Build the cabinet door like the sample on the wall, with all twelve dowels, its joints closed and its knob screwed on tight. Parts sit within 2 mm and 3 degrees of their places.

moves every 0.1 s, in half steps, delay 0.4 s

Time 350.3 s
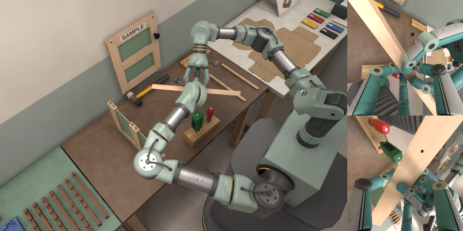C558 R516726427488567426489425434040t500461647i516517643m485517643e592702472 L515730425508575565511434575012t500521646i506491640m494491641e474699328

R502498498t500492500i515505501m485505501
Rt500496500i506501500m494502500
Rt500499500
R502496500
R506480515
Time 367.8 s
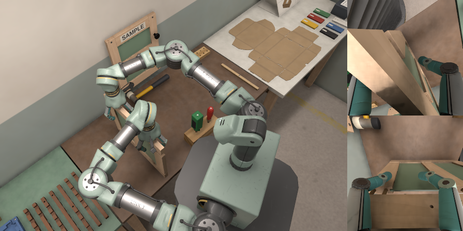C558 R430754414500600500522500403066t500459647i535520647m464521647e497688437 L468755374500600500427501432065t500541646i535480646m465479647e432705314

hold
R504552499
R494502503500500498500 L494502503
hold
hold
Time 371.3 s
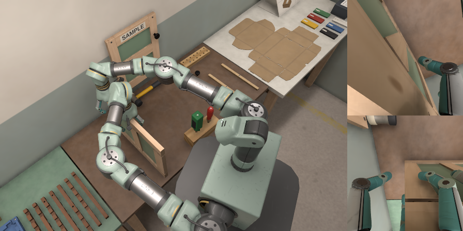C558 R416758428500600498523498403066t500459647i535520647m464521647e487695425 L441758402499600500427499431065t500541646i535480646m465479647e442702332

R600490395 L596490394
R611492382 L609494382
R616494377 L614496375
R616498377 L614498375
R613500381 L608498380
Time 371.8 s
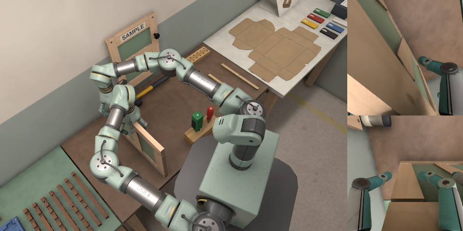C558 R424757421500600500523500403066t500459647i535520647m464521647e495690435 L449757394500600500427500431065t500541646i535480646m465479647e437702323

R606500388e505502505 L603500387498500498500e488532471
R588504409 L584504406
R565512432 L563512431
R539528458 L537526459
R519544479 L519540479
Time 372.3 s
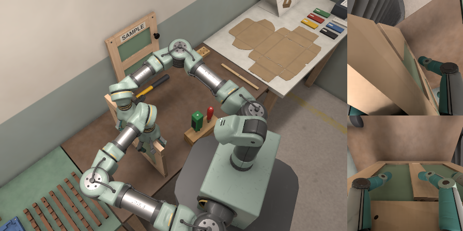C558 R446757397499600500523500403066t500459647i535520647m464521647e501688441 L470756371499600501427500431065t500541646i535480646m465479647e432706313

R509558491 L509552489
R507568495 L507562491
R508568497 L503560492
hold
R494502501500500500500 L494500501500500500500
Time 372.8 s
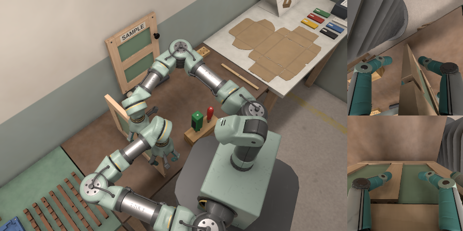C558 R456758387498600498522499403066t500459647i535520647m464521647e501690441 L480758361500600500427500431065t500541646i535480646m465479647e431710312

L494500503
L496500503
hold
R500504502
hold
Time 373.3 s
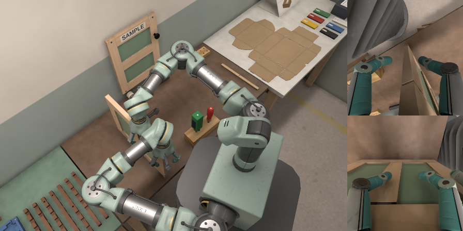C558 R456759386496600497522498403066t500459647i535520647m464521647e501691441 L480760360499600500427500431065t500541646i535480646m465479647e431711312

R497496508501500494500 L497494505497500496500
R492486517505500489500 L489482512495502497500
R469484541504500487500 L468480535
R444486564 L444482560
R420492590 L419490588500500498500
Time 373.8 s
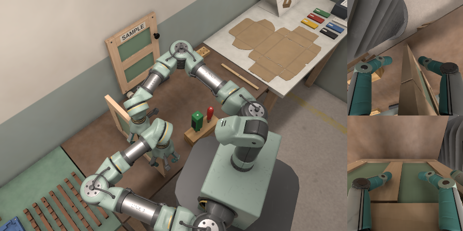C558 R455759386496600498522499403066t500459647i535520647m464521647e501690441 L480759361499600501427500431065t500541646i535480646m465479647e431710312

R402498609 L402496609
R392498620 L389500618
R388500625 L386500623
R393500618 L387500617
R400500609 L396500607
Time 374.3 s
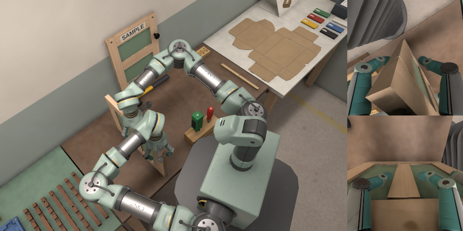C558 R446757397502600500522499403066t500459647i535520647m464521647e500688440 L471757371501600499427500432065t500541646i535480646m465479647e432706314

R418502590 L413502589
R439506567 L435510568
R461520542 L459524542
R481538521 L481540521
R493554509 L493552507
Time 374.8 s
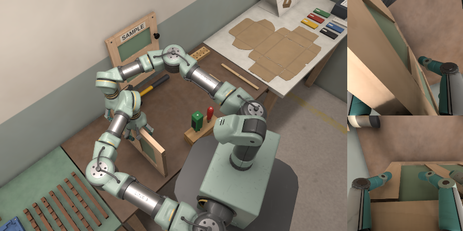C558 R423758422502600499522499403066t500459647i535520647m464521647e492691432 L447758396502600499427501432065t500541646i535480646m465479647e439702327

R499566504 L496566503
R499572504 L496572503
hold
hold
hold
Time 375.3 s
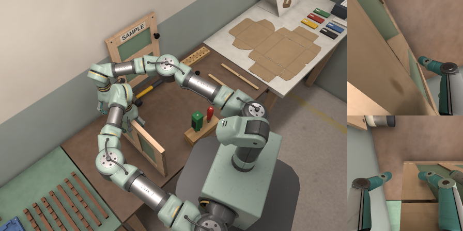C558 R418758427499600500522500403066t500459647i535520647m464521647e487695426 L442759401500600501427500432065t500541646i535480646m465479647e442703332

R493506507500500500500 L491506507500500498500
hold
hold
R497508506
hold
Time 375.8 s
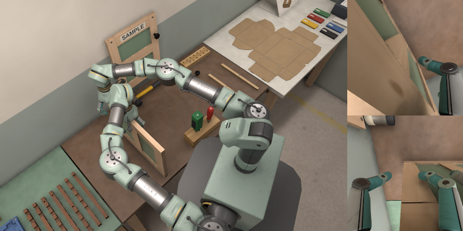C558 R418760427500600498522498402066t500459647i535520647m464521647e486697425 L442760402500600500427499432065t500541646i535480646m465479647e443703333

R504508499500500498500
R513504490 L512504488
R527498474501500496500 L526496470
R550494451 L549492447
R576494421 L575492419500500498500
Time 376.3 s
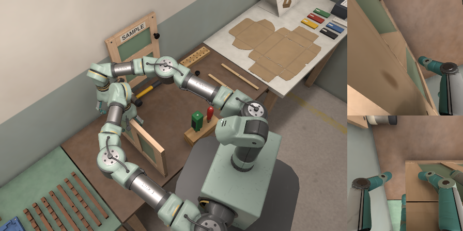C558 R416759428499600499522499403066t500459647i535520647m464521647e487696426 L441759403499600500427500432065t500541646i535480646m465479647e443702333

R597494398502498500500 L595494398
R611494384 L607494384
R616496377 L612496377
R616496377 L614496375
R612496379 L612498377
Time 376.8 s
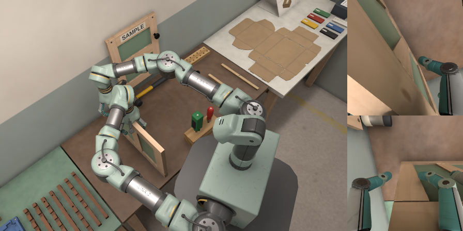C558 R423759422501600499522499402066t500459647i535520647m464521647e494691434 L448759396500600500427500432065t500541646i535480646m465479647e437702324

R605496386 L605498382
R594500404 L591502398
R571508428 L570510424e496534488
R546522453 L545520449
R525536474 L524536472
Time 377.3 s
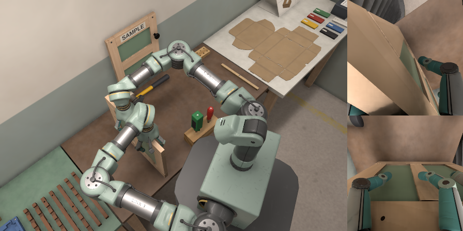C558 R445759398500600500523500403066t500459647i535520647m464521647e500689440 L469758373500600500427500432065t500541646i535480646m465479647e432706313

R512550488 L510548486
R509562493 L507560491
R509568495 L507566491
R510568497 L505566491
R496500501500500498500 L496498501500500500500
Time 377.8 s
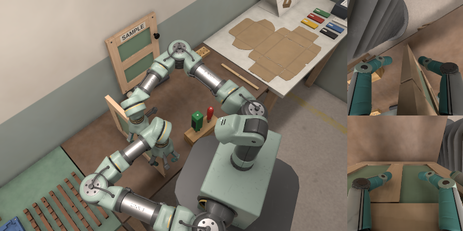C558 R455760387500600499523499403066t500459647i535520647m464521647e500690441 L480760361500600501427501432065t500541646i535480646m465479647e431710312

hold
hold
L498500500
hold
hold
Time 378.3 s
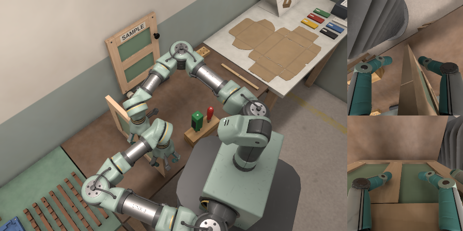C558 R455760386498600497523497403066t500459647i535520647m464521647e500691441 L480761361500600500427500432065t500541646i535480646m465479647e431710312

R499498506502500498500 L498496502498500498500
R494488513505500495500 L493486507
R474486534 L473482526
R450486560503500495500 L451484553498500498500
R425490585 L425490581
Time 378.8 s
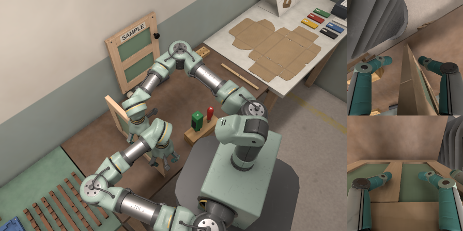C558 R455760386498600498523498403066t500459647i535520647m464521647e500690441 L480760361499600501427501431065t500541646i535480646m465479647e431710312

R406494606 L405494604
R393498618 L391498616
R388498623 L386498623
R390498620 L385500619
R395498614 L391498614
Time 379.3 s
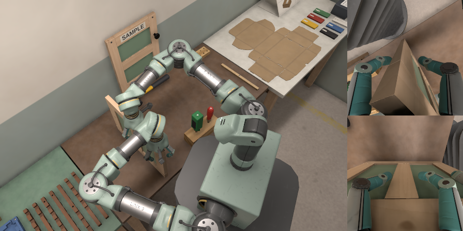C558 R446758396501600500523500403066t500459647i535520647m464521647e500688440 L471758370501600499427500431065t500541646i535480646m465479647e432706314

R412500595 L408502596
R435506570 L431508572
R459520542 L458524544
R481536521 L479538521
R495548507 L493548505
